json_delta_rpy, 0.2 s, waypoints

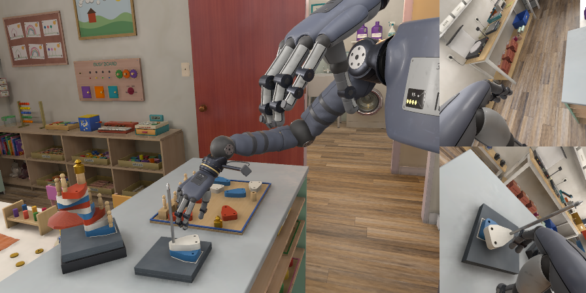R 567 -336 85, 21 -14 -97, 81 58 9, 62, tips 15 8 124, 23 85 125, 7 86 125, -10 40 66, -22 39 60. L 520 178 465, 0 0 -100, -100 0 0, 96, tips 15 12 123, 21 -106 124, 4 -106 125, -13 -107 122, -28 -104 102. Base. Camera 760 546 541, -30 -92 -26, -95 32 -5

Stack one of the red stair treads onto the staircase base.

{"right": {"position": {"x": -2.1, "y": -10.9, "z": -0.3}, "rotation": {"roll": 1.2, "pitch": 1.6, "yaw": -9.0}, "grip": 0.64, "thumb": {"thumb_x": 0.0, "thumb_y": -0.5, "thumb_z": 0.0}, "index": {"index_x": 0.0, "index_y": -0.1, "index_z": 0.0}, "middle": {"middle_x": 0.0, "middle_y": -0.2, "middle_z": 0.0}, "ring": {"ring_x": 0.0, "ring_y": 0.1, "ring_z": 0.1}, "little": {"little_x": 0.2, "little_y": 0.0, "little_z": 0.0}}, "left": {"position": {"x": -0.2, "y": 0.0, "z": 0.1}, "rotation": {"roll": 0.0, "pitch": -0.1, "yaw": 0.0}}}
